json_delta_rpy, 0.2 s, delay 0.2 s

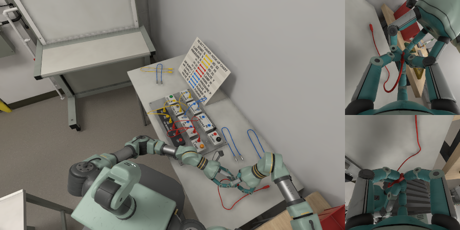R 337 -352 127, -27 27 -93, -96 -18 23, 11, tips 0 -15 131, 11 7 130, -11 6 131. L 343 -331 139, -7 -98 -20, -8 -19 98, 8, tips 0 12 145, 10 -6 145, -10 -6 145. Base. Camera 0 -172 1044, 52 24 -82, 42 -91 0

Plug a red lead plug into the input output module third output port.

{"right": {"grip": 0.00, "index": {"index_x": -0.1, "index_y": -0.9, "index_z": 0.5}, "middle": {"middle_x": 0.0, "middle_y": -1.6, "middle_z": 0.0}}, "left": {"position": {"x": 0.5, "y": -0.7, "z": 1.1}, "grip": 0.04}}
